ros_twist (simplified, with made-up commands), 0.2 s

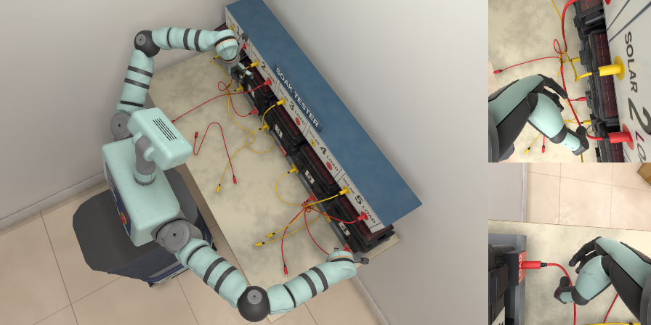R 573 -516 79, 52 49 -71, -46 -54 -71, 12, tips 14 22 90, 14 57 92, 5 36 62. L 608 193 242, 49 -62 -61, 34 -51 79, 37, tips 13 -5 95, 12 -73 96, 5 -36 62. Base. Camera 207 -456 1265, 20 32 -93, 87 -49 2

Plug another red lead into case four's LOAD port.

right_twist: {linear: {x: -0.067, y: 0.048, z: 0.017}, angular: {x: 0.46, y: 0.27, z: -0.98}}
right_gripper: {position: 0.012}
right_thumb: {thumb_x: 0.000, thumb_y: 0.000, thumb_z: 0.000}
right_index: {index_x: 0.000, index_y: 0.000, index_z: 0.000}
right_middle: {middle_x: 0.000, middle_y: 0.000, middle_z: 0.000}
left_twist: {linear: {x: -0.071, y: 0.093, z: -0.049}, angular: {x: -0.73, y: 0.24, z: 0.64}}
left_gripper: {position: 0.037}
left_thumb: {thumb_x: 0.000, thumb_y: 0.000, thumb_z: 0.000}
left_index: {index_x: 0.000, index_y: 0.000, index_z: 0.000}
left_middle: {middle_x: 0.000, middle_y: 0.000, middle_z: 0.000}
cmd_vel: {linear: {x: 0.000, y: 0.000}, angular: {z: 0.00}}
